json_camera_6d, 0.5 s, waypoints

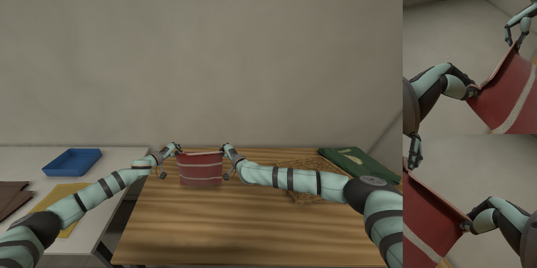R 102 86 682, -26 17 95, -22 -97 11, 0, tips 17 30 105, 18 42 105, 4 34 101. L -106 86 682, 47 23 85, -39 92 -3, 0, tips 12 -33 104, 18 -39 105, 4 -41 106. Base. Head 0 30. Camera 732, 0 -86 -52
{"right": {"position": [0.102, 0.086, 0.682], "rotation": [-0.939, 0.178, -0.293, -0.218, -0.970, 0.110], "gripper": 0.000, "thumb": [0.017, 0.030, 0.105], "index": [0.018, 0.042, 0.105], "middle": [0.004, 0.034, 0.101]}, "left": {"position": [-0.106, 0.086, 0.682], "rotation": [0.794, 0.317, -0.519, -0.388, 0.921, -0.031], "gripper": 0.000, "thumb": [0.012, -0.033, 0.104], "index": [0.018, -0.039, 0.105], "middle": [0.004, -0.041, 0.106]}, "base": [0.000, 0.000, 0.000], "head": [-0.001, 0.523]}

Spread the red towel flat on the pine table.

{"right": {"position": [0.103, 0.158, 0.665], "rotation": [-0.939, 0.179, -0.292, -0.231, -0.961, 0.154], "gripper": 0.000, "thumb": [0.017, 0.066, 0.084], "index": [0.014, 0.017, 0.091], "middle": [0.004, 0.029, 0.098]}, "left": {"position": [-0.106, 0.158, 0.664], "rotation": [0.791, 0.318, -0.522, -0.412, 0.908, -0.071], "gripper": 0.000, "thumb": [0.018, -0.068, 0.083], "index": [0.014, -0.016, 0.090], "middle": [0.004, -0.027, 0.097]}, "base": [0.000, 0.000, 0.000], "head": [-0.001, 0.525]}
